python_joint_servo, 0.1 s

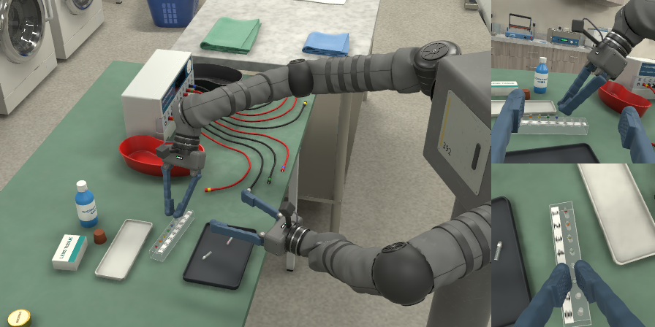R joints 67 42 -64 72 108 -80 -7, 703 -248 61, 30 40 -86, 80 -60 0, 5. L joints 89 18 -127 105 -27 -63 -27, 584 -123 139, 67 -74 0, -74 -67 0, 110. Camera 819 1003 1130, -19 -78 -60, -97 24 -2
right.servo_j([1.163, 0.727, -1.109, 1.253, 1.878, -1.392, -0.128])
right.gripper.move(0.005)
left.servo_j([1.549, 0.309, -2.219, 1.836, -0.463, -1.106, -0.476])
left.gripper.move(0.110)

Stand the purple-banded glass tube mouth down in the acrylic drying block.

right.servo_j([1.155, 0.725, -1.108, 1.249, 1.872, -1.383, -0.136])
right.gripper.move(0.006)
